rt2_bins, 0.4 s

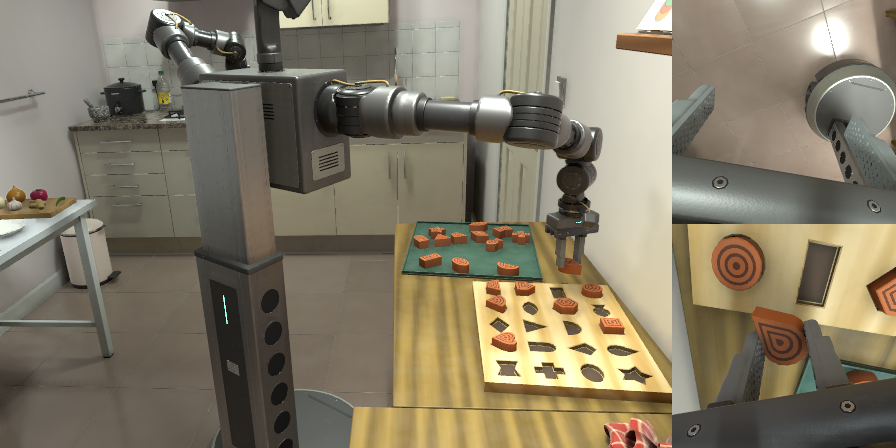R 355 -656 868, 0 0 -100, -80 60 0, 34. L 371 517 1097, 0 0 -100, 0 -100 0, 110. Base. Camera -939 -1059 1433, 71 62 -34, 65 -76 -5

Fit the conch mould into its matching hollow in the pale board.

0 71 81 128 127 128 166 198 128 128 128 128 128 128 0 128 128 128
